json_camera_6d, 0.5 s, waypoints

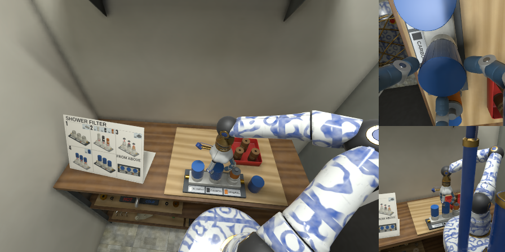R 124 175 725, -1 68 73, 72 -51 48, 59, tips 0 -38 146, 33 18 146, -32 19 146. Base. Head 5 47. Camera 820, 0 -68 -73
{"arm": {"position": [0.124, 0.175, 0.725], "rotation": [-0.696, -0.529, 0.486, 0.718, -0.506, 0.478], "gripper": 0.059, "thumb": [0.000, -0.038, 0.146], "index": [0.033, 0.018, 0.146], "middle": [-0.032, 0.019, 0.146]}, "base": [0.000, 0.000, 0.000], "head": [0.079, 0.822]}

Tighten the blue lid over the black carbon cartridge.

{"arm": {"position": [0.124, 0.172, 0.721], "rotation": [-0.952, 0.219, -0.214, -0.306, -0.700, 0.645], "gripper": 0.068, "thumb": [0.000, -0.042, 0.146], "index": [0.036, 0.020, 0.147], "middle": [-0.037, 0.021, 0.147]}, "base": [0.000, 0.000, 0.000], "head": [0.078, 0.822]}
